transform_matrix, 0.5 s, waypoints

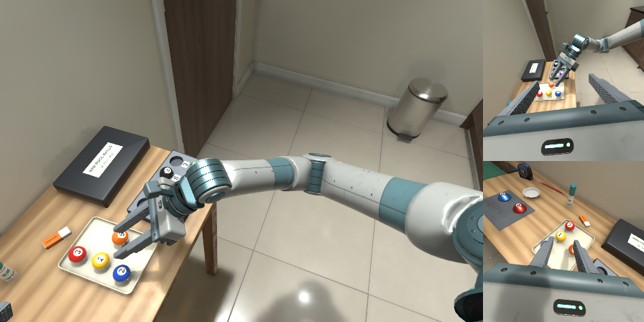R 681 -139 83, 62 45 -64, 59 -81 0, 51. L 589 49 289, 10 -88 -46, -99 -12 0, 128. Camera 372 37 710, 18 -61 -77, -93 -35 6
right matrix: 0.515 0.588 0.623 0.681 0.375 -0.809 0.453 -0.139 0.771 0.000 -0.637 0.083; gripper: 0.051
left matrix: 0.057 -0.993 0.103 0.589 -0.453 -0.118 -0.884 0.049 0.890 0.004 -0.456 0.289; gripper: 0.128

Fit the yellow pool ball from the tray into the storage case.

right matrix: 0.510 0.588 0.627 0.684 0.376 -0.809 0.452 -0.126 0.773 0.006 -0.634 0.082; gripper: 0.050
left matrix: 0.055 -0.993 0.104 0.589 -0.452 -0.118 -0.884 0.049 0.890 0.002 -0.456 0.289
